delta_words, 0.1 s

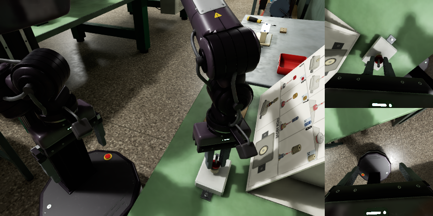R -196 372 292, 0 100 0, -62 0 -79, 110. L 113 432 315, 1 100 0, -99 1 -15, 23. Base. Camera 490, -2 63 77, 100 4 0

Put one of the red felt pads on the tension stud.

L down 8 tipaway 0 close 5 B500500500
